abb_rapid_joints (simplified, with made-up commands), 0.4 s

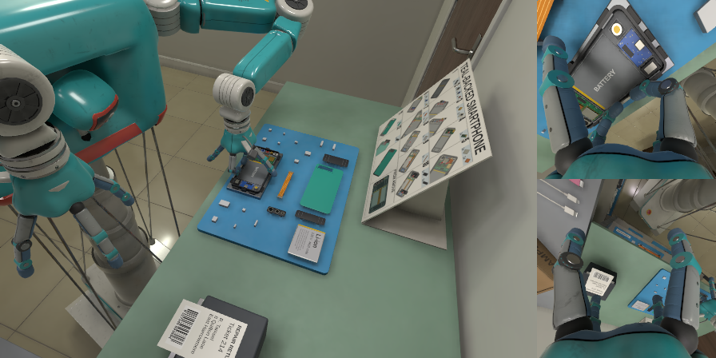R joints 88 54 -62 121 103 -97 -3, 356 -150 223, 0 0 -100, 0 100 0, 126, tips 0 -73 123, 72 0 123, 0 72 123, -72 0 123. L joints 66 67 -83 137 -114 77 13, 308 245 29, 7 2 -100, 28 -96 0, 17, tips 0 15 110, 90 0 114, 0 -16 111, -90 0 114. Torso joints 466. Camera 692 -221 592, -38 60 -70, 81 59 6
T_ROB_R: MoveAbsJ [87.6,53.6,-61.7,121.0,102.8,-96.6,-2.9], v10, fine, tool0;
T_ROB_R: g_MoveTo 126.1;
T_ROB_R: Set_thumb [0.0,-72.6,123.2];
T_ROB_R: Set_index [72.4,0.0,123.3];
T_ROB_R: Set_middle [0.0,72.4,123.3];
T_ROB_R: Set_ring [-72.4,0.0,123.3];
T_ROB_L: MoveAbsJ [65.5,67.0,-83.1,137.4,-113.6,77.2,13.3], v10, fine, tool0;
T_ROB_L: g_MoveTo 17.3;
T_ROB_L: Set_thumb [0.0,15.1,110.1];
T_ROB_L: Set_index [89.8,0.0,113.7];
T_ROB_L: Set_middle [0.0,-15.6,111.1];
T_ROB_L: Set_ring [-89.6,0.0,114.1];
Set_torso [465.7];

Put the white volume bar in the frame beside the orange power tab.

T_ROB_L: MoveAbsJ [65.4,66.8,-83.2,137.4,-113.8,77.3,13.5], v10, fine, tool0;
T_ROB_L: g_MoveTo 22.2;
T_ROB_L: Set_thumb [0.0,17.4,109.7];
T_ROB_L: Set_index [89.7,0.0,113.8];
T_ROB_L: Set_middle [0.0,-18.2,110.7];
T_ROB_L: Set_ring [-90.6,0.0,114.1];
